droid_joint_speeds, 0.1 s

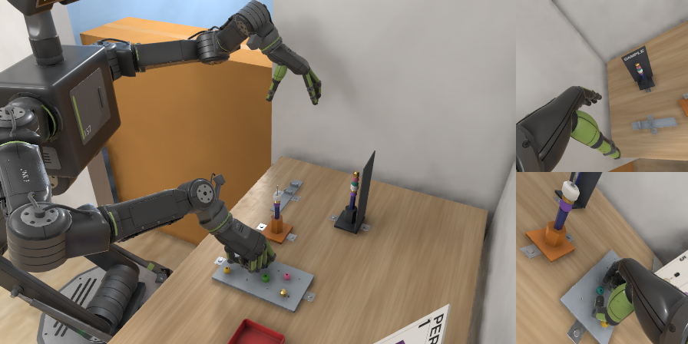R joints 80 55 -95 106 -134 61 -112, 537 -247 791, 1 0 -100, 100 -7 1, 14, tips 17 26 106, 17 68 108, 7 44 74, -10 40 66, -21 39 59. L joints 91 23 -61 82 56 -97 48, 597 107 1046, 0 0 -100, -100 0 0, 96, tips 15 12 123, 21 -106 124, 4 -106 125, -13 -107 122, -28 -104 102. Torso joints 323. Base. Camera 660 -936 1515, -12 82 -56, 99 14 -1

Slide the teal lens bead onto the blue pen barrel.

[-0.05, -0.02, -0.01, -0.03, -0.05, -0.04, 0.03, 0.84, 0.000, 0.000, 0.000, 0.000, 0.000, 0.000, 0.000, 0.000, 0.000, 0.000, 0.000, 0.000, 0.000, 0.000, 0.000, 0.00, 0.00, 0.00, 0.00, 0.00, 0.00, 0.00, 0.00, 0.000, 0.000, 0.000, 0.000, 0.000, 0.000, 0.000, 0.000, 0.000, 0.000, 0.000, 0.000, 0.000, 0.000, 0.000, 0.000, 0.000, 0.000, 0.00]
